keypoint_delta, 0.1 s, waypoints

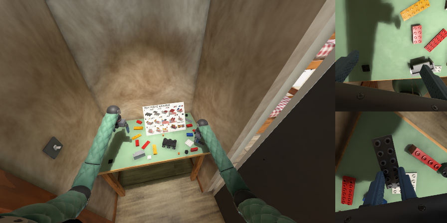R 276 847 619, 1 100 0, -54 0 -84, 25. L -382 709 612, 0 100 0, 99 0 -11, 110. Base. Head 6 39. Camera 921, 0 63 77, 100 0 0

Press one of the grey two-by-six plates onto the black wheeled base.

R477496502478499484516499517 L500500500500500499500500499
